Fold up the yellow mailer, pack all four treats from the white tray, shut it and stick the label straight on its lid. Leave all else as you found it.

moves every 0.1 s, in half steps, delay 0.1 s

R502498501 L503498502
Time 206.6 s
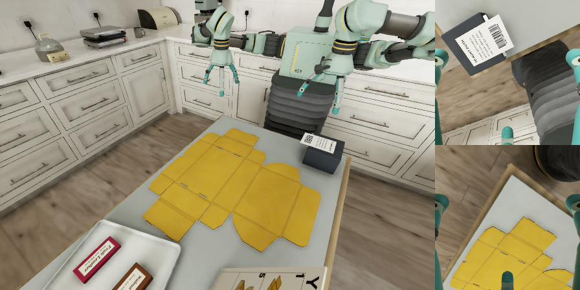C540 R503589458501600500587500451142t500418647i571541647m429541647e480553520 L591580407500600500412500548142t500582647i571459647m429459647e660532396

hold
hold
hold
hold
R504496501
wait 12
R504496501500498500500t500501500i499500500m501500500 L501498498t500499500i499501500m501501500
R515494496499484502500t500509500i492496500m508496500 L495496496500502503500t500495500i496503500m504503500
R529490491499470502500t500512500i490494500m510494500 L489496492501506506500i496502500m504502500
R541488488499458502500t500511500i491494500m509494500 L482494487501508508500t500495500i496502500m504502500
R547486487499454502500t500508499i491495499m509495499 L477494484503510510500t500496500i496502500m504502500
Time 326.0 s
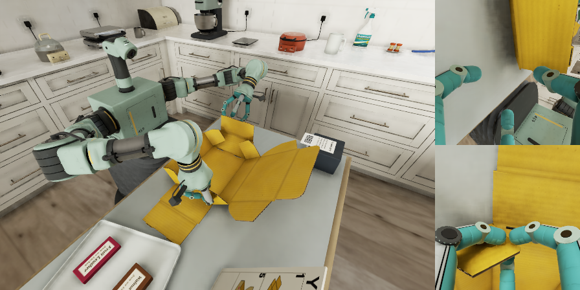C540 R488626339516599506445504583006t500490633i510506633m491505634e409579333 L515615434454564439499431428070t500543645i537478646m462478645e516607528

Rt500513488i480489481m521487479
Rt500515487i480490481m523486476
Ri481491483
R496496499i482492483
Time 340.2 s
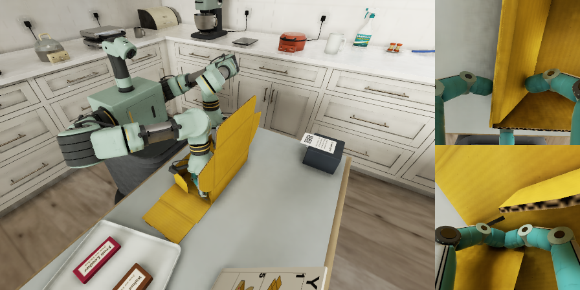C540 R489635350510595471512527595000t500491630i504500630m490503632e419577340 L496627404507599488512487402035t500530633i522487632m483488630e509576478

L500508497496464505500i491505495m505505496
L500506497498476503500i490504495m506506496
L498506499t500496499m506507496
L500504500i489503495
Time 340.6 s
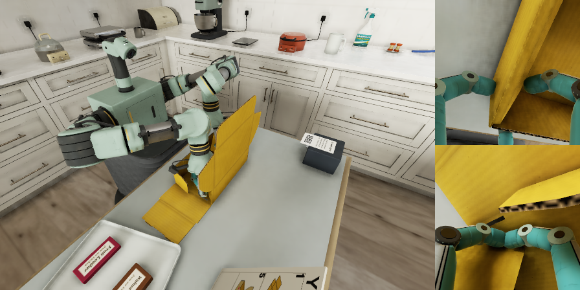C540 R489635350510595471512528595000t500491630i504500630m490503632e419577340 L495628404506599487531486406032t500529633i521490631m484488628e510578478

L499504502t500496499i489503495m507508495
Lt500496499i488503495m508507495
Li488503494m509507494
Li488503494
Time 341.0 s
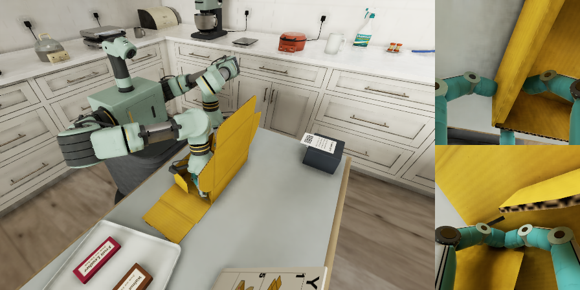C540 R489635350510595471512527595000t500491630i504500630m490503632e419577340 L495628405506599487532486406029t500527633i520491630m484491627e510578479

Lt500496498i487503493m510506492
Li486503493m511506492
Li486503492m512507491
Lt500496499i485504491m512507490
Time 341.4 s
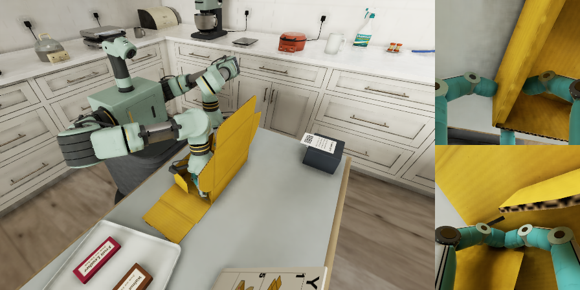C540 R489635350510595471512527595000t500491630i504500630m490503632e419577340 L495628405506599488532486406027t500526632i519490630m484491627e510578479

Li485505491m511507491
Lt500496499i484505490m511507490
Lm512507490
L501500496t500495499i483506489m513508489
Li482506488m513508488
L501500498m514508487
Lt500494498i481506486m514509486
L500500500i480507486m515509486
L500500500t500493498m514509486
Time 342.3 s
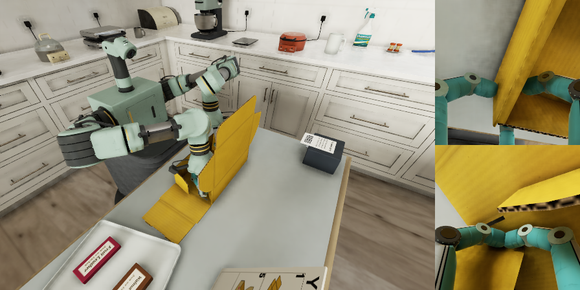C540 R489635350510595471512527595000t500491630i504500630m490503632e419577340 L495628405506599487532486406025t500525633i519490630m487491626e511578479

L502500501i479507485m515510485
L502502501t500492497i479508484
L500502503
L500502503t500491496
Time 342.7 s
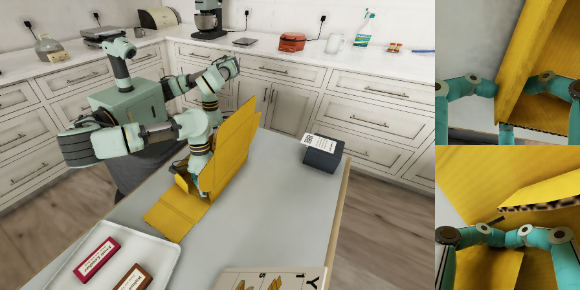C540 R489635350510595471512527595000t500491630i504500630m490503632e419577340 L495628406507599487531485406024t500526633i518490630m489492625e511578480

L500502503m514509485
L500502503t500490496
L501502506
hold
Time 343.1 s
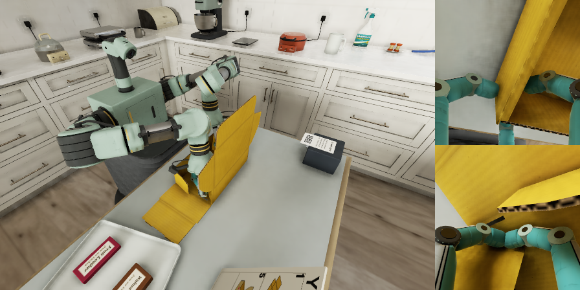C540 R489635350510595471512527595000t500491630i504500630m490503632e419577340 L495628406507599487531485406023t500527634i517491630m490493624e511578480

Lt500489495m512509487
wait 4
Lt500487494m511509488
hold
hold
Lt500491496i485505489m507507492
Lt500493496i488503491m503505496
L502502501504504501500t500496498i494502496m502503498
L506502499508516499500t500503499i501499502m493497508
L507502497511528495500t500496497i493504498m501501505
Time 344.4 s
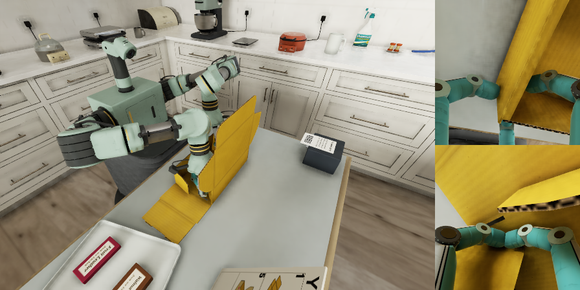C540 R489635350510595471512527595000t500491630i504500630m490503632e419577340 L495628406507599487530485406023t500528634i516491629m491494623e511578481

L507502493514536495500t500489494i487508493m507505499
L507502493512540494500t500491496i489507493m509505495
L506506495509542494500t500496498i494506496m505503497
L508508496506544495500t500499500i497504498m503501499
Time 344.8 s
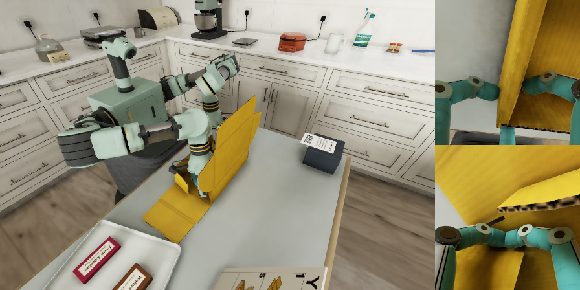C540 R489635350510595471512527595000t500491630i504500630m490503632e419577340 L496629406507599492512491401022t500526632i513489630m488493629e509576478

R498528496 L508512499505544496500t500502501i501501500m501499500
L510514497505544496500t500499499i499503500m503500500
L512514497505544496500t500501500i500502500m502500500
L512512497504544495500t500501501i502500500m500499499
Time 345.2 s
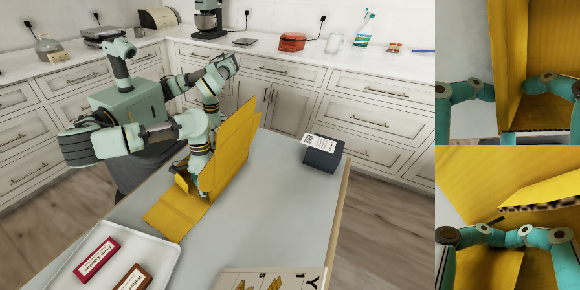C540 R489635350510595471512527595000t500491630i504500630m490503632e419577340 L496630407508599494487495401023t500527632i513489630m487493630e509575478

L514512495502546497500t500504505i504499500m499498499
L513514492502542497500i505500500
L515512489504538498500
L517512487504532498500t500499499m503497500
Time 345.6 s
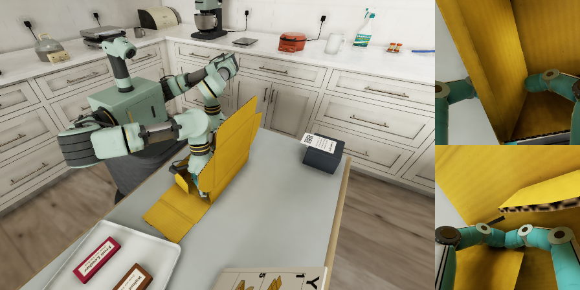C540 R489635350510595471513527595000t500491630i504500630m490503632e419577340 L498631406508599493462497407030t500531635i516488630m483494629e509575478

L515510486502530497500m504497500
L512510487501524498500t500498497i501503500m506497500
L507508490501516498500t500497496i500505500
Lm508498500
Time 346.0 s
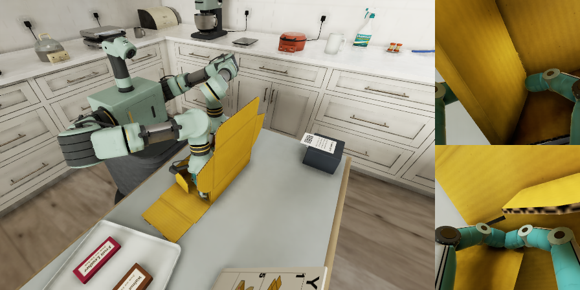C540 R489635349509595472513527595000t500491630i503501630m490503632e419577340 L500632405508599494447499415033t500530634i517484630m481493629e509575477

L505506494t500498497i500507500m509497500
Lt500500498m510497500
Li499508500
Li499509500m511497499
